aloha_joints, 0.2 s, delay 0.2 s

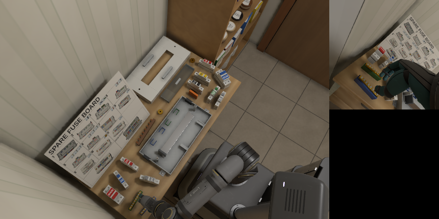R joints -40 11 35 94 -45 73 90, 291 373 90, 1 -1 -100, 100 -5 1, 24, tips 13 21 104, 19 58 105, 5 58 105. Torso joints 366. Base. Camera 221 409 1290, 19 -31 -93, -81 -58 3
[-0.705, 0.195, 0.608, 1.647, -0.786, 1.274, 1.564, 0.29, 0.013, 0.021, 0.104, 0.019, 0.058, 0.105, 0.005, 0.058, 0.105, 0.366, 0.000, 0.000, 0.000]

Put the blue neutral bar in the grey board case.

[-0.728, 0.222, 0.598, 1.658, -0.805, 1.277, 1.637, 0.30, 0.013, 0.022, 0.104, 0.019, 0.058, 0.105, 0.005, 0.057, 0.105, 0.366, 0.000, 0.000, 0.000]
